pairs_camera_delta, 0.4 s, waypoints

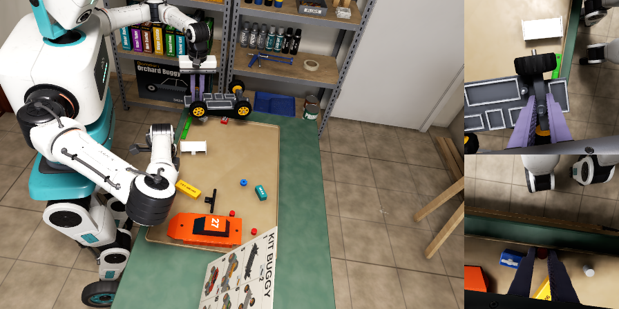R -221 122 1084, -9 69 72, 12 -71 69, 22. L -136 -222 1235, -10 69 72, -98 5 -18, 17. Base. Camera 901, 9 -69 -72

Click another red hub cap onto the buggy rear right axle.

R: position x=+0 y=+0 z=+0 rotation rx=+0.2 ry=+0.1 rz=-0.1 grip=-22 | L: position x=+0 y=+0 z=+0 rotation rx=+0.1 ry=+0.1 rz=-0.3 grip=-17 | base forward=+0 left=+0 turn_left=+0.0
